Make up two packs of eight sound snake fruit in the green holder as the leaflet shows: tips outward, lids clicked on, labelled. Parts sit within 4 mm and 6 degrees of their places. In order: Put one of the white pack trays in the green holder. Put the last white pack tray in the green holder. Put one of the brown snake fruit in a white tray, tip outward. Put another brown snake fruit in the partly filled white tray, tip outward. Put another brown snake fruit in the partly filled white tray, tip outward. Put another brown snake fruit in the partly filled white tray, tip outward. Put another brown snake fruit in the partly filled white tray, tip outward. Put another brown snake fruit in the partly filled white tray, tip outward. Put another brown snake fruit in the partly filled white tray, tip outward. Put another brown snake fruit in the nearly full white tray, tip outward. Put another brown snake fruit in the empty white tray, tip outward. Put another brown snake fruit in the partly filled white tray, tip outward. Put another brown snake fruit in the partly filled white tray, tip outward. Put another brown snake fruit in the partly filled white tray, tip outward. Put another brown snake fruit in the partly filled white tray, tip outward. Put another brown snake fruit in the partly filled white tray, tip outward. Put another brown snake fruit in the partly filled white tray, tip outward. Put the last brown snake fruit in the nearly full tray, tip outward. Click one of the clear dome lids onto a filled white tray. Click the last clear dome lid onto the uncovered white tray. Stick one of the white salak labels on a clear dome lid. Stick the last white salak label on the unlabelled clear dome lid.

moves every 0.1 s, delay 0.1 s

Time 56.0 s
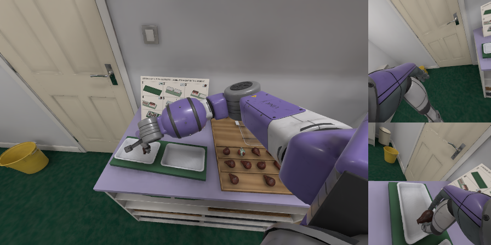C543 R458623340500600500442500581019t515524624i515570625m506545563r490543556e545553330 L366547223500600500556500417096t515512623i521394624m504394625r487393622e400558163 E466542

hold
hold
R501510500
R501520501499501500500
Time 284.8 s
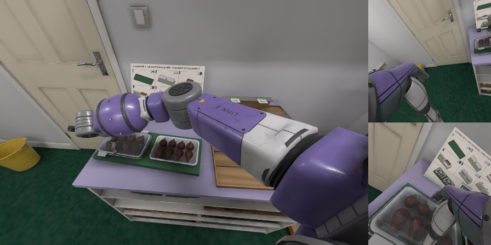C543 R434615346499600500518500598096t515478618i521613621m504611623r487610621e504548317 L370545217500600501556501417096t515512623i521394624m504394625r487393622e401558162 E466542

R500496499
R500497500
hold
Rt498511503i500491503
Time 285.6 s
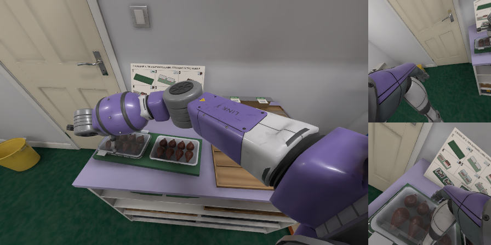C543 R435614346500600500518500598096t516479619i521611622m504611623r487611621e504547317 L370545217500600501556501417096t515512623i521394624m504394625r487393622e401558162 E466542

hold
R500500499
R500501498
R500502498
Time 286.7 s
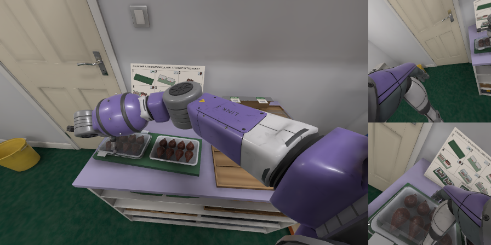C543 R434615346499600500518500598096t515478618i521613621m504613623r488612620e504548317 L370545217500600501556501417096t515512623i521394624m504394625r487393622e401558162 E466542

Rt500498498i500501499m500501499r500501499
R500501499t500498498i500502499m500502498r500502498
Rt500496498i500504497m500504497r500504497
Rt499492495i500511492m500510492r500509493
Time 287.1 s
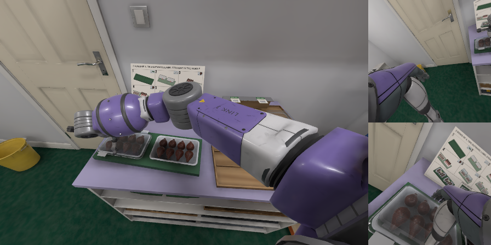C543 R434615345500600500518500598096t515475616i521616619m504616620r488615618e504548317 L370545217500600501556501417096t515512623i521394624m504394625r487393622e401558162 E466542

Rt499493495i500510492m500510492r500511491
Ri500506495m500506495r500508493
Rt501499499
R500495500
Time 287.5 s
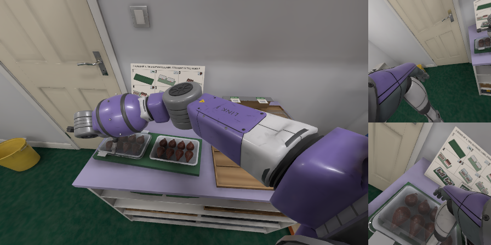C543 R434615345500600500518500598096t514468612i521624612m504625613r487625609e504548317 L370545217500600501556501417096t515512623i521394624m504394625r487393622e401558162 E466542

R500489500t501501500
R500479500r500500501
R502471501e503481505
R513469503500501500500
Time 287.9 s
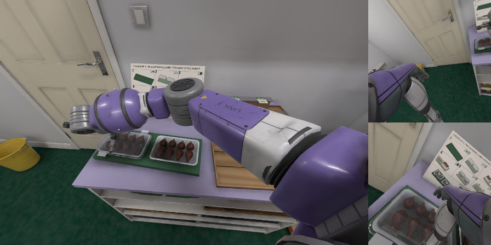C543 R435607345499600500518500598096t515469612i521624612m504625613r487626610e505543318 L370545217500600501556501417096t515512623i521394624m504394625r487393622e401559162 E466542

R529475505r500499500
R545485508500502499500
R553493509500503499500
R555499509499503500500e549495517
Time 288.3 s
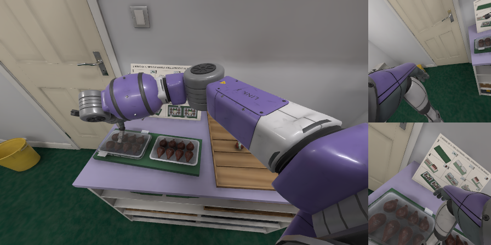C543 R451600348500600500521500598096t515469612i521624612m504625613r488625610e520539326 L369545217500600501556501417096t515512623i521394624m504394625r487393622e401559162 E466542

R557500510499504500500e552494514
R555500510499505499500e549496509
R557500510500506499500e550498506
R555500509500507500500e549498502
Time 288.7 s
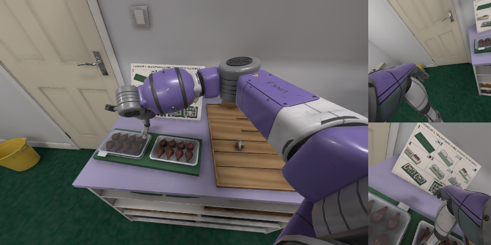C543 R475599352499600500527500596096t515469612i521624612m504625613r488625610e543537331 L370545217500600501556501417096t515512623i521394624m504394625r487393622e401558162 E466542

R556501509499507499500e549499498
R555500510499508499500e548498495
R555502510500508499500e545497493
R555501509500509500500
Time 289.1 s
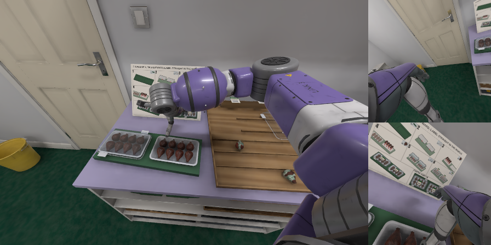C543 R499600356500600500538500593096t515469612i521624612m504625613r488625610e563536329 L370545217500600501556501417096t515512623i521394624m504394625r487393622e401559162 E466542

R555500509500510500500
R554500509500510500500
R555501510500510499500
R555502510499511499500
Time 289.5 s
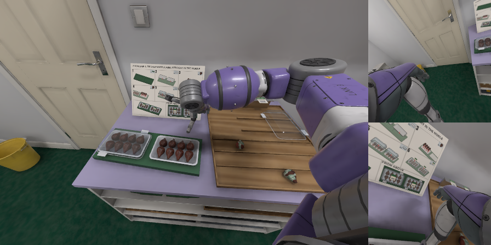C543 R522599359499600500551500586096t515469612i521624612m504625613r488625610e582536322 L370545217500600501556501417096t515512623i521394624m504394625r487393622e401558162 E466542

R556502509499511499500e535496479
R556502509500512500500
R555502509500512500500
R555502509500513499500
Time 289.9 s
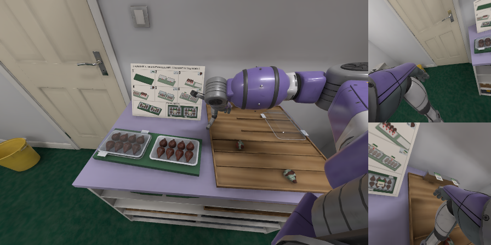C543 R546601363499600499565501576096t515469612i521624612m504625613r488625610e597536312 L370545217500600501556501417096t515512623i521394624m504394625r487393622e401559162 E466542

R556501510500514499500
R556502510500514500500
R556503509500514500500
R556503509501515499500
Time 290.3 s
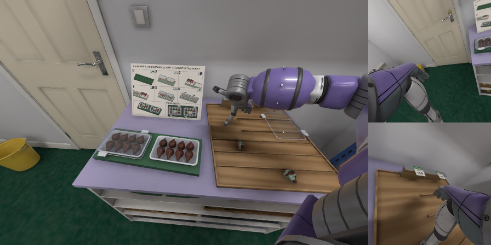C543 R570601367499600499579501561096t515469612i521624612m504625613r488625610e606536303 L370545217500600501556501417096t515512623i521394624m504394625r487393622e401559162 E466542

R555502509501515499500
R556502510500516500500
R555503510500516500500
R556503509500517499500
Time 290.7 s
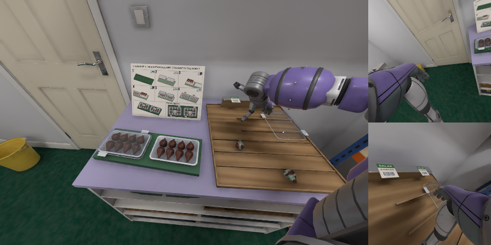C543 R594603371499600499591501541096t515469612i521624612m504625613r488625610e609535298 L370545217500600501556501417096t515512623i521394624m504394625r487393622e401559162 E466542

R554503509501516499500
R556503509501517499500
R555504509500517500500
R554504510500518500500
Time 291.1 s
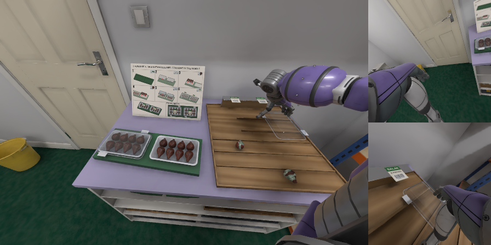C543 R618604375499600499599501517096t515469612i521624612m504625613r488625610e609535299 L370545217500600501556501417096t515512623i521394624m504394625r487393622e401559162 E466542

R552504510500518499500
R542503508501515499500
R532502505501511499500
R518501503500506499500
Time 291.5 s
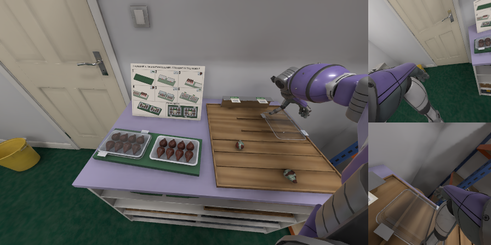C543 R636605377499600500600501495096t515469612i521624612m504625613r488625610e603537306 L370545217500600501556501417096t515512623i521394624m504394625r487393622e401558162 E466542

hold
hold
hold
R500511501i500499501m500499500
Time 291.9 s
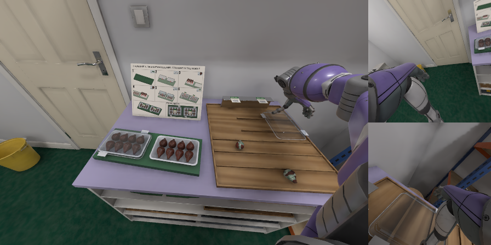C543 R638605378500600499600500493096t515469612i521624612m504625613r488625610e602538307 L370545217500600501556501417096t515512623i521394624m504394625r487393622e401558162 E466542

R500522501t500501501i500498501
R499524501t500504503i500496502m500498501
R499520500t500499499i500499500m499500500
R500516500t500502501i500498501m500499501
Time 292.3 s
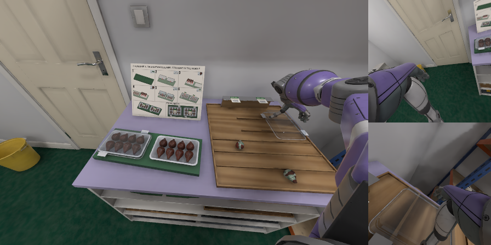C543 R638614378500600499600500493096t515471613i521621613m504623614r488625610e599541309 L370545217500600501556501417096t515512623i521394624m504394625r487393622e401558162 E466542

R500513500t500498499i500502499m500501500
R500507500
hold
hold
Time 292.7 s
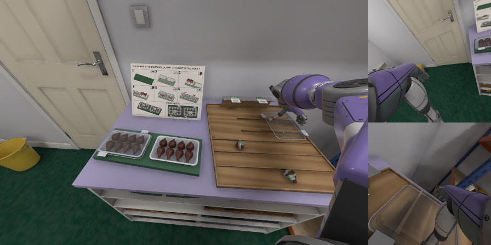C543 R638618378500600499600500493096t515470612i521623612m504624614r488625610e597543310 L370545217500600501556501417096t515512623i521394624m504394625r487393622e401558162 E466542

hold
Rt500505503i500496503m500495504r500495504
hold
Ri500496504m500494504r500495504
Ri500496503m500494504r500495504
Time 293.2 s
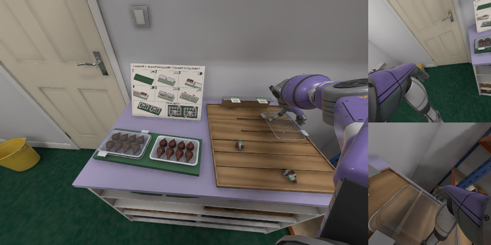C543 R638618378500600499600500493096t515474615i521620615m504619618r488620614e597543310 L370545217500600501556501417096t515512623i521394624m504394625r487393622e401558162 E466542

Rt500501501i500495504m500495504r500495503
Rt500501501i500494504m500495503r500494504
Rt500503502i500494503m500494503r500494503
Rt500504502i500493504m500499500r500495503
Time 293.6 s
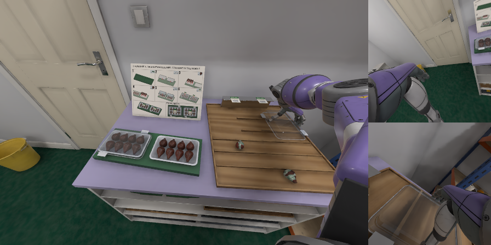C543 R638618378500600499600500493096t515476617i521613620m504613622r488613618e598543310 L370545217500600501556501417096t515512623i521394624m504394625r487393622e401558162 E466542

Rt500503501i500497502m500499500r500494503
Rt500504501i500498501m500498500r500499500
Rt500507503i500494502m500497501r500499500
Rt499506502r500498501
R500501500t499507503i500493503m500496502r500499500
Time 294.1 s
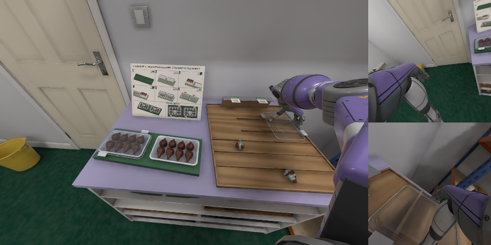C543 R638618378500600500600500493096t515480618i521612621m504612623r488611619e598543311 L370545217500600501556501417096t515512623i521394624m504394625r487393622e401558162 E466542

Ri500494502r500498501
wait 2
R500495500
R500487500
R500476500
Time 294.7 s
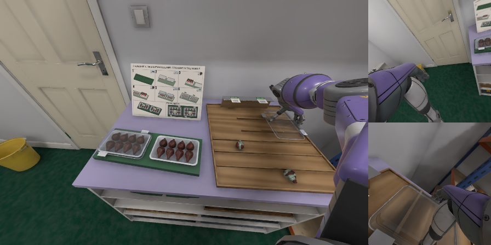C543 R638615378500600499600500493096t515482620i521610621m504611623r488610620e599541310 L370545217500600501556501417096t515512623i521394624m504394625r487393622e401558162 E466542

R498469499500499500500t499503501r500498501
R487468496500496500500
R474474492500492500500
R461484488500489500500t499505501i500494503m500495501r500497501
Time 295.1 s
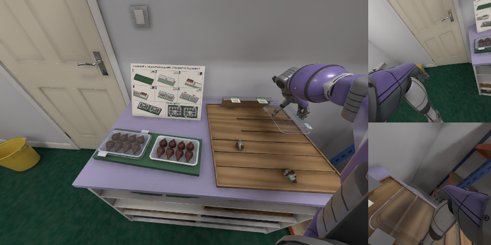C543 R632603376500600500600500499096t515482620i521610622m504610623r488610620e606536303 L370545217500600501556501417096t515512623i521394624m504394625r487393622e401558162 E466542

R452493485500487501500
R446497484500485501500
R447497484500485501500
R447498484499485501500
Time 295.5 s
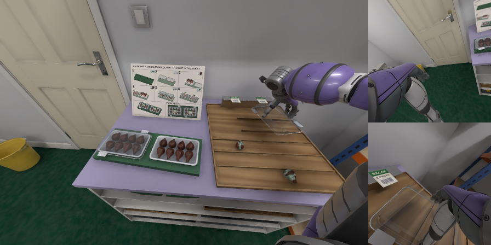C543 R611600370500600501598499520096t515483620i521609623m504609624r488608621e611534296 L370545217500600501556501417096t515512623i521394624m504394625r487393622e401558162 E466542

R448499484499485501500
R446499483499484500500
R447499484499485500500
R447500484499485501500
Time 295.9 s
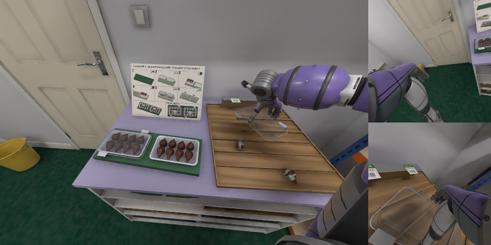C543 R589599364501600500591499541096t515483620i521608623m504608624r488608621e611533296 L370545217500600501556501417096t515512623i521394624m504394625r487393622e401558162 E466542

R448500484499485501500
R447500484499485501500
R448500484499485501500
R448500484500485500500
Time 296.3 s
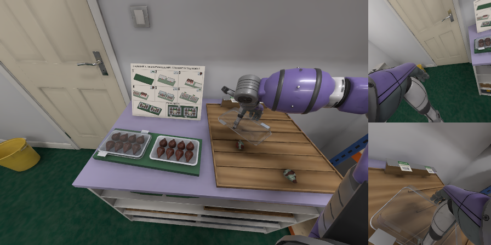C543 R566599357500600500580500561096t515483620i521608623m504608624r488608621e608535301 L370545217500600501556501417096t515512623i521394624m504394625r487393622e401558162 E466542

R448500484500485500500
R447501484499484501500t501503501m500498501e479505523
R448501485499485501500e475502524
R448500485500485500500
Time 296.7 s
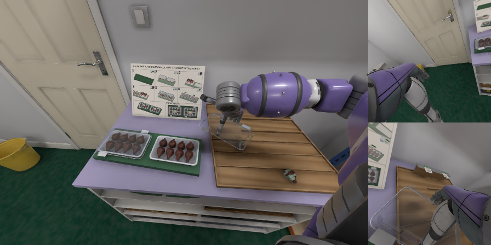C543 R544599350500600500564500577096t515483620i521608623m504608624r488607621e599537310 L370545217500600501556501417096t515512623i521394624m504394625r487393622e401558162 E466542

R448502484500485500500t500504501i500494502m500497501
R447502484500485501500
R447502484499485501500r500497501
R448502484499485500500
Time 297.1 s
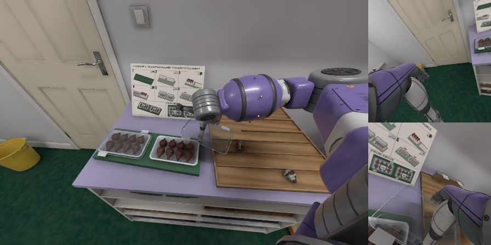C543 R521600344500600500546500589096t516483620i521607623m504607625r488607621e584540320 L370545217500600501556501417096t515512623i521394624m504394625r487393622e401558162 E466542

R448502484500485500500e459504519
R448502484500485500500e458503517
R451502485500485501500e460505512
R461503488500488501500e468504508
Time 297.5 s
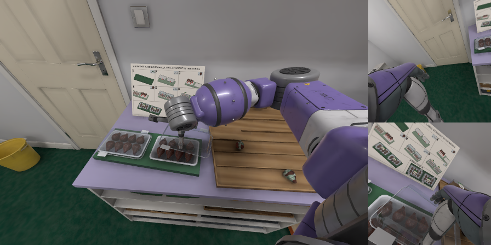C543 R500601337500600500525500597096t516483620i521607624m504607625r488606622e567543327 L370545217500600500556500417096t515512623i521394624m504394625r487393622e401559162 E466542

R474501492500492500500
R487501496500496500500t498505501i499496501
R496500499
hold
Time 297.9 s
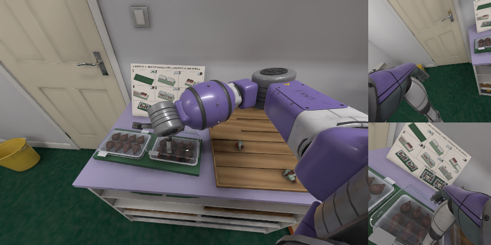C543 R492601335500600500518500598096t515484620i520607623m504607625r488606622e560543329 L369545217500600501556501417096t515512623i521394624m504394625r487393622e401559162 E466542

hold
R501510500
R502520501
R502525502
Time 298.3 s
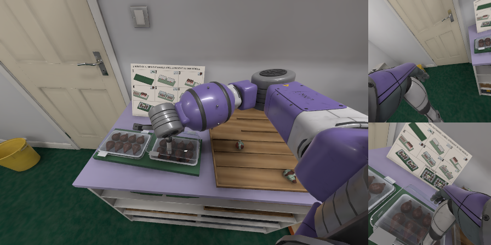C543 R493605335500600500518500598096t515484620i520606623m504607625r488606622e561545328 L369545217500600501556501417096t515512623i521394624m504394625r487393622e401559162 E466542

R501522502
R500517500
R501513500
R501511500
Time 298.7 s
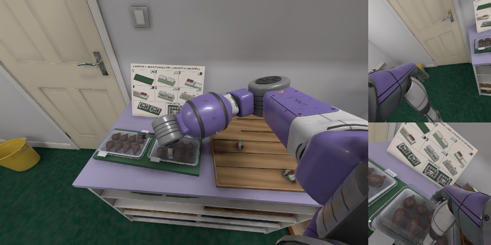C543 R493613336500600500518500598096t515483620i520607623m504607625r488607621e560549328 L369545217500600501556501417096t515512623i521394624m504394625r487393622e401559162 E466542

R500510500
R500512500e498502500
R500512500t499505502i501495502r500497501
R500515500
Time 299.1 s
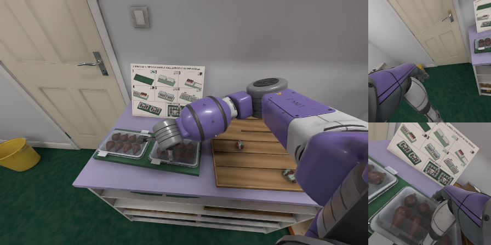C543 R493615336500600501518499598096t515481619i520609622m504608624r487608621e560550328 L369545217500600501556501417096t515512623i521394624m504394625r487393622e401559162 E466542

R501517499t501509503i501493503r500499500
R501517499498500500500
hold
hold
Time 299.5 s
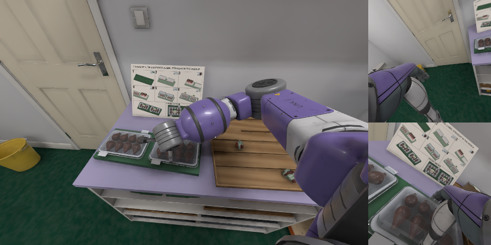C542 R493616337499600502518498598096t514480619i521613621m503610623r487610620e559550328 L369545217500600501556501417096t515512623i521394624m504394625r487393622e401559162 E466542

Rr501498501
R501514499
R501509499
R501504499
R501499499
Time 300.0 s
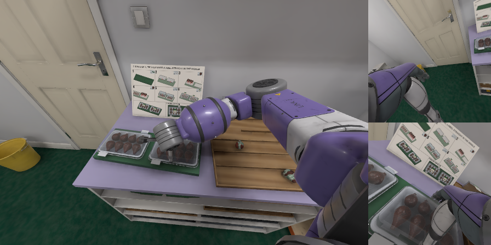C543 R493616336499600501518499598096t515478618i521614621m504611624r488611620e560550328 L369545217500600501556501417096t515512623i521394624m504394625r487393622e401559162 E466542

R500496499
R500496499
Rt498512504i500489504r500497501
hold
